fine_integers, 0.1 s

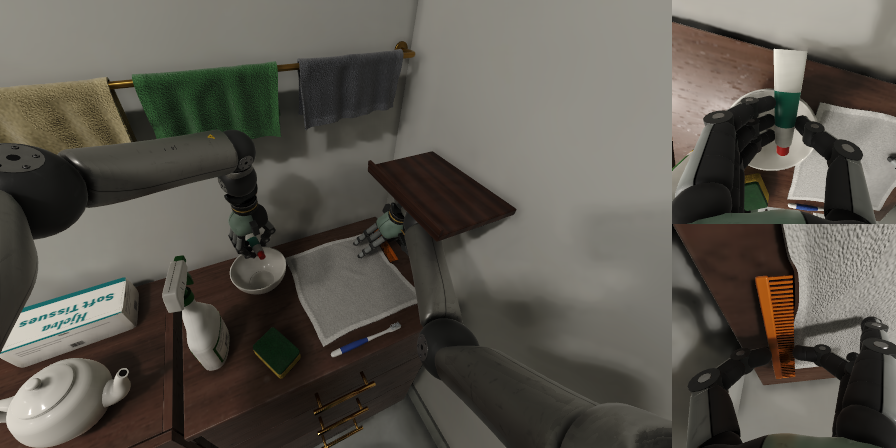R 728 -246 20, 27 12 -96, -25 97 5, 21, tips 0 -22 129, 23 89 140, 0 17 131, -23 84 143. L 683 134 110, 12 5 -99, 42 -91 1, 21, tips 0 21 145, 23 -18 146, 0 -18 146, -23 -16 147. Base. Head -8 42. Camera 140 -12 656, 73 -10 -67, -14 -99 0
72776,-24622,1966,-3532,28344,1229,2141,0,-2234,12912,2303,8894,13981,0,1677,13097,-2303,8372,14283,68300,13366,10954,-30437,-6715,-2024,2126,0,2121,14486,2303,-1804,14604,0,-1775,14622,-2303,-1601,14677,0,0,0,-1396,7319

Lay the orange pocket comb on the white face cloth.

71573,-22798,2241,-3417,28195,1559,637,0,-1883,12810,2303,8845,14014,0,1278,12897,-2303,8721,14031,68271,13398,10990,-30438,-6717,-2031,660,0,1638,14341,2303,-1566,14532,0,-1577,14581,-2303,-1266,14587,2,3,-4,-1392,7316
